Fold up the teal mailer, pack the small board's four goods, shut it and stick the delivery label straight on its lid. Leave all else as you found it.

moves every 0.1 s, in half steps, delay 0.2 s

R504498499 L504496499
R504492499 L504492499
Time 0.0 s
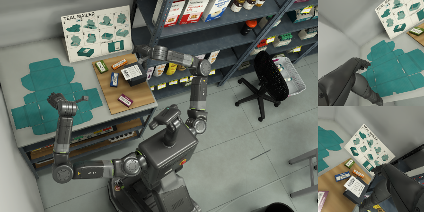C561 R558866494500600500443500582096t515488623i521606624m504606625r487607622l472604602e643852484 L461882420500600500557500418096t515512623i521394624m504394625r487393622l472396602e473880337

R505478497e498488499 L505478497e500496510
R505462495500500502500e499474494 L505462497500500502500e501486514
R507448494502500501500e500460490 L505446497502500501500e505472513
R505442497e497456488 L505442497e506464515
R504436499e496448484 L504436499e507458519
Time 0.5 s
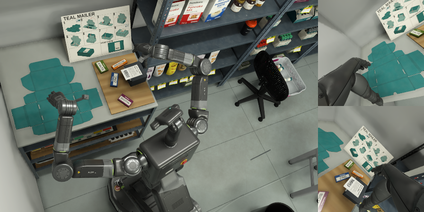C561 R558861494500600500443500582096t515488623i521606624m504606625r487607622l472604602e643849484 L462876419500600501557501418096t515512623i521394624m504394625r487393622l472396602e474879338

R502446501e497452486 L502446500e506462517
R500456502e500458490 L500454502e507464513
R500456502e500456490 L500454502e506460509
R502458501e502458491 L502458501e507462504
R504456501e502458491 L504454499e506462509
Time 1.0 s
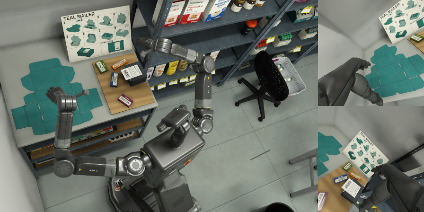C561 R559848493500600500443500582096t515488623i521606624m504606625r487607622l472604602e642838480 L462864419500600501557501418096t515512623i521394624m504394625r487393622l472396602e475869342

R504458499e500460492 L504456501e507464511
R502462500e499462494 L502460501e505468511
R500466502498500500500e499462496 L500466502498500500500e506470509
R500470502e501464498 L502470501e506474507
R503484503 L502482501e504488507
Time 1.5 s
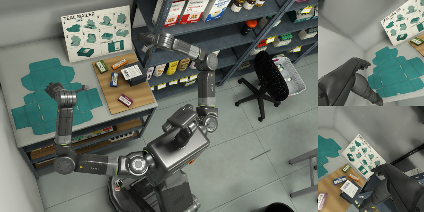C561 R558838494500600501443500582096t515488623i521606624m504606625r487607622l472604602e642827478 L462854419500600501557501418096t515512623i521394624m504394625r487393622l472396602e477860344

R502496501500500500500 Le502504508
hold
hold
R506494499
hold
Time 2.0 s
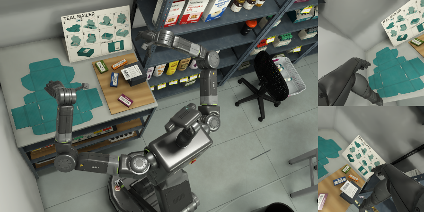C561 R558835494500600500443500582096t515488623i521606624m504606625r487607622l472604602e642823478 L461850420500600500557500418096t515512623i521394624m504394625r487393622l472396602e478858345

hold
R506496500 L506496500 B500501500
R511498501 L509498504 B501503501
R515498502 L514498507 B502504502
R519498503500502500500 L517498508500502500500 B503506503
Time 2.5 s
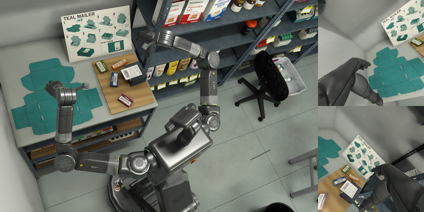C561 R558835494500600500443500582096t515488623i521606624m504606625r487607622l472604602e643823478 L462850420500600500557500418096t515512623i521394624m504394625r487393622l472396602e478858346

R526498506 L521496509 B503508503
R531496507500502500500 L526496512 B503509504
R534496506 L530498513500502500500 B504510505
R539496509500502500500 L534496514 B505512505
R542498510 L535498518500502500500 B505513505
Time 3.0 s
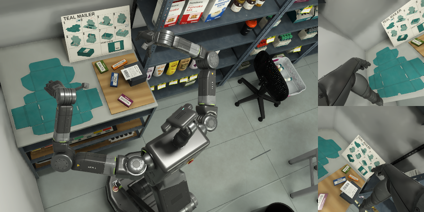C561 R558835494500600500443500582096t515488623i521606624m504606625r487607622l472604602e642823478 L461850420500600500557500418096t515512623i521394624m504394625r487393622l472396602e474858345

R544498510500504500500 L536498520500502500500 B505514506
R546498509 L540498519500504500500 B506514506
R548496511 L540496519 B506514506
R549498513500502500500 L542498520 B506515506
R550498512500504500500 L543498522500502500500 B506516507
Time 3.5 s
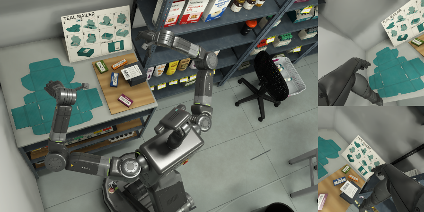C561 R558835494500600500443500582096t515488623i521606624m504606625r487607622l472604602e641825478 L461850420500600500557500418096t515512623i521394624m504394625r487393622l472396602e468858346

R548498511 L542498520500504500500 B506515507
R546498509500502500500 L540498519 B505514506
R548498511500502500500 L540496519500504500500 B505515506
R546498509500504500500 L538496519 B505514506
R541496508 L535496518 B506513506
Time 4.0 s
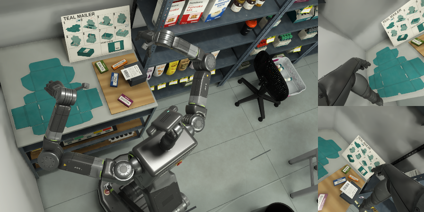C561 R558835494500600500443500582096t515488623i521606624m504606625r487607622l472604602e640828477 L461850420500600500557500418096t515512623i521394624m504394625r487393622l472396602e461857347

R537498509 L533498516500502498500 B505512505
R535498510500502500500 L531498515 B504511504
R533498506 L528498512500502500500 B504509504
R528496503 L525496508 B503508504
R524498504 L518498508500502500500 B502506503
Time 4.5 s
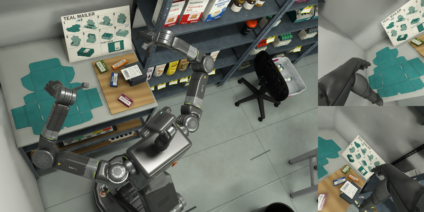C561 R558835494500600500443500582096t515488623i521606624m504606625r487607622l472604602e638830476 L461850420500600499557499418096t515512623i521394624m504394625r487393622l472396602e455857348

R517498502 L514498505 B502505502
R512498499500502500500 L509498502 B502503501
L505498503
hold
R504498499
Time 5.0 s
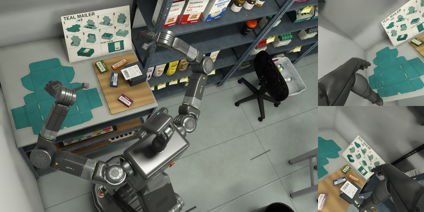C561 R558835494500600500443500582096t515488623i521606624m504606625r487607622l472604602e637831475 L461850420500600499557499418096t515512623i521394624m504394625r487393622l472396602e453856348

hold
hold
hold
Rt500511501i501509496m500489500r500493501l500492504
Rt499517502i502507497m500483501r499483503l498489506
Rt499532503i503507497m499484501r498483503l496485506
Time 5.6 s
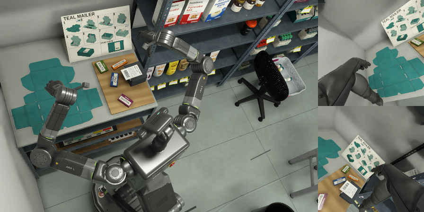C561 R559835494500600500443500582096t515488623i521606624m504606625r487607622l472604602e637831475 L462850420500600499557499418096t515512623i521394624m504394625r487393622l472396602e453856349

Rt499536500i502507497m499484499r496483501l497485505
Rt502539494m500484498r498483500l498485504
Rt505539488i501507496m501484497r500483499l499485503
Rt507536483i501506496m501485496r502484498l500485501
Rt507531479i501506496m501485495r502484497l503486500
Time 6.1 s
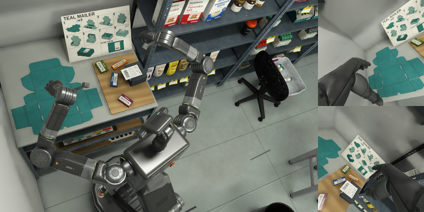C561 R558835494500600500443500582047t515536623i524616620m503579625r484580624l468582611e637831475 L462850420500600499557499418096t515512623i521394624m504394625r487393622l472396602e453856349

Rt507527475m501486494r502485496l504486499
Rt506521477i500507496m501486493r502485495l505487498
Rt504513485m500487492r502486494l505487497
Ri500506496m500488492r502486493l505488496
Ri501506496m500489491r502487492l505488495
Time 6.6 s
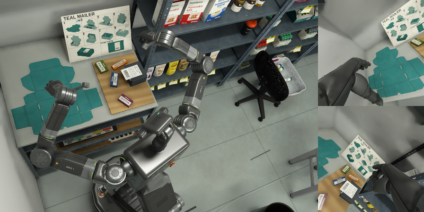C561 R558835494500600500443500582000t525580592i524620617m505557616r487556619l472559610e637831475 L462850420500600499557499418096t515512623i521394624m504394625r487393622l472396602e453856349

Rt504500500i501506496m500489491r502488491l505488494
Rm500490490r501488491l504488494
R501496496t505500500i501506496m500491490r501489490l505489493
Rt505500499i500506495m500492489r501490489l507490493
R503496495t505500499m500493489r501491489l508491492
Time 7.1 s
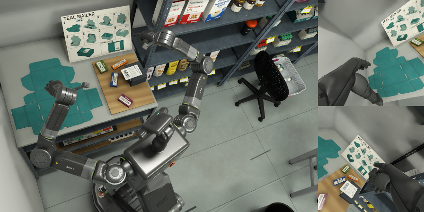C561 R558835494500600500443500582000t531583588i525629612m505539602r490536606l475543604e637831475 L462850420500600499557499418096t515512623i521394624m504394625r487393622l472396602e453856349

Rt505499499i500506495m500494489r502492488l508497495
Rt497499501i501505495m501495488r501494490l506498495
Rt494500501i501505495m501497490r501497492l504498496
R499498496t493500501i501505495m500499493r500499494l504499496
R495500495499500502500t495500500m500501494r500500494l505499496
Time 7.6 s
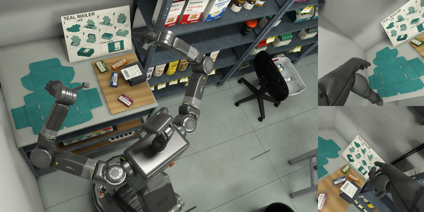C561 R559834494500600500443500582000t535583587i526635607m505529584r492524589l482531594e637831475 L462850420500600499557499418096t515512623i521394624m504394625r487393622l472396602e453856349

R488504493495500505500t496500500i501505495r500500494l504499496
R479508489492500508500i500505495m500502496r500500495l504500496
R469512483488500511500i500505494m500502496r500500495l504500496e494500501
R459516475485502514500t499500500i500505494m500502496r499501495l504500496e494500501
R451520471480504517500i501505494m500503496r499501495l504500495e493506504
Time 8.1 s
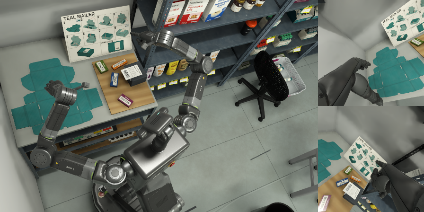C561 R555836493496600496443501582000t527583587i526641601m506531575r492524581l483529589e637832475 L462850420500600499557499418096t515512623i521394624m504394625r487393622l472396602e453856349

R443524463474504521500m500503496r499501495l504500495e489508505
R436526458469504524500i500501498m500503497r500502495l504500495e489508505
R432528451461506526500m500503497r500502496l504499495e487510505
R428528444455510528500i500499502m500503497r499502496l503500495e485510506
R427528438447514528500i500499502m500503497r499502496l503500495e481512507
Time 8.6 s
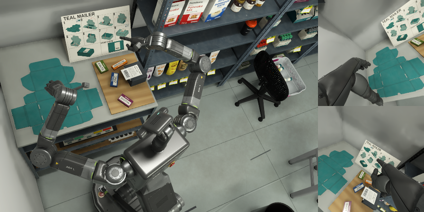C561 R543841485481596479445508583000t526584587i527646595m506535570r492526574l483528584e634833476 L462850420500600499557499418096t515512623i521394624m504394625r487393622l472396602e453856349

R425526430439516528500m500503497r499502496l502500495e479514507
R426522428430518526500m500503497r499503496l502500495e479516507
R426518426423522523500i500500499r499503497l502500495e477518508
R428510427414526520500i500501498r499503497l501500495e479518507
R431502429405530516500i500502497r500503497l501500495e479520507
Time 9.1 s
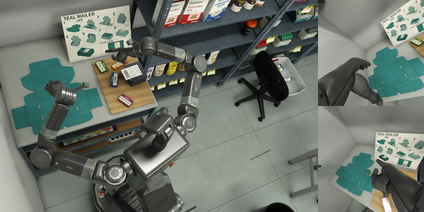C561 R521847466455565439451539578000t526584587i527644597m505540564r491530566l483528577e630836478 L461850420500600499557499418096t515512623i521394624m504394625r487393622l472396602e453856349

R434494436395534510500i501504495r500503497l501500496e473520507
R437488448390536505500r500503497l501501496e475520506
R438486460382538499500i500503496r499503497l501501496e475522506
R440488476376540492500i499500500r499503497l501501496e470522505
R441496494369542486500i500499502l500501496e468524504
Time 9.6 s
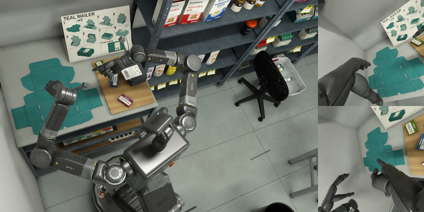C561 R503845451431497428462586533000t526584587i527646594m505540564r491535561l483528570e624840479 L461850420500600499557499418096t515512623i521394624m504394625r487393622l472396602e453856349

R443506510366544482500i500498503l500501496e468524506
R446522524362546477500i500499501l500502497e470524503
R451534533359546474500i500501499l500502497
R453546541352546471500l500502497
R455546544353546473500i500502497l500502497
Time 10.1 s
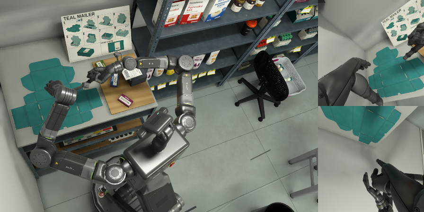C561 R487845455409459493470576443000t526584587i527644597m505540564r490537558l482530565e616845480 L461850420500600500557499418096t515512623i521394624m504394625r487393622l472396602e453856349

R456542540353544475500i500501499l500502497
R460534531362540477500l500502497
R464526521369538479500i500502498l500502497
R469526510371536481500i500501499l500502497
R474532496378534481500l500502497
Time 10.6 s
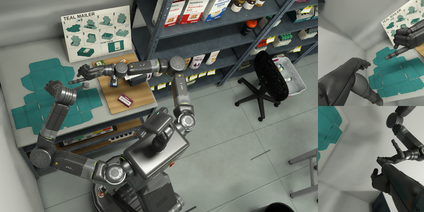C561 R476858467415514551448484416000t526584587i527645595m505540564r490538558l481533560e606850480 L461850420500600499557499418096t515512623i521394624m504394625r487393622l472396602e453856349

R478540487379536479500l500502497
R483544480385536475500l500502497
R489550480389540470500l500503498e458506488
R498558484398548464500l500502498e460502487
R509564494416552459500e462500487
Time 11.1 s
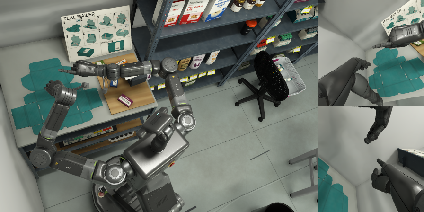C561 R470870464438574526422440484000t526584587i527646595m505540564r490538558l480536556e596853478 L461850420500600500557499418096t515512623i521394624m504394625r487393622l472396602e453856349

R521562503437552456500e464500486
R533556508454546456500e468498487
R541552508466542455500e477498489
R545546505473538457500e477500489
R545538499477534458500e474498488
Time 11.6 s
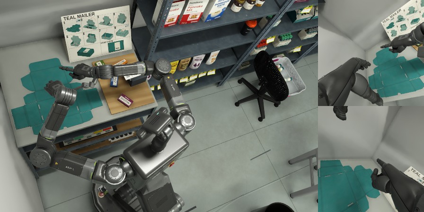C561 R475887463473596491415480549000t526584587i527646595m505540564r490538558l479537554e587854475 L461850420500600500557499418096t515512623i521394624m504394625r487393622l472396602e453856349

R546532495480530462500e477498489
R546526493482528463500e481498490
R545518491483526467500e483500492
R543512489486522468500e481498490
R540510488489518472500e483500492
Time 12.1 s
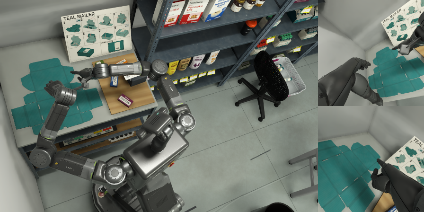C561 R487896461501597476432518571000t526584587i527646595m505540564r490538558l479537554e582854473 L461850420500600500557499418096t515512623i521394624m504394625r487393622l472396602e453856349

R534508487490514476500
R530504488491512480500
R525500492494510483500
R521500493497508486500
R515500494498506490500
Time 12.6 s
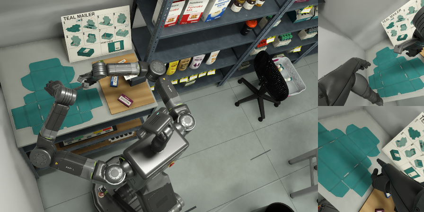C561 R496898458516593467447537577000t526584587i527646595m505540564r490538558l479537554e579854471 L461850420500600500557499418096t515512623i521394624m504394625r487393622l472396602e453856349

R510498498499502494500
hold
hold
hold
hold
hold
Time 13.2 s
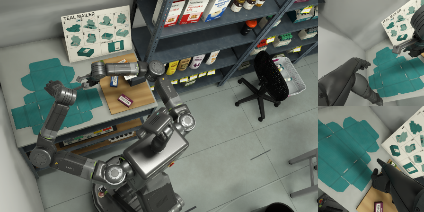C561 R499899457522591464454542578000t526584587i527646595m505540564r490538558l479537554e578853470 L461850420500600500557499418096t515512623i521394624m504394625r487393622l472396602e453856349

R504498501
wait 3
R507510504 L475532508494498501500e494500475
R510522508 L445566518491496504500e491494457
R513532509 L425588521489494505500e492510461
R511530510 L425588521489496505500e498526482
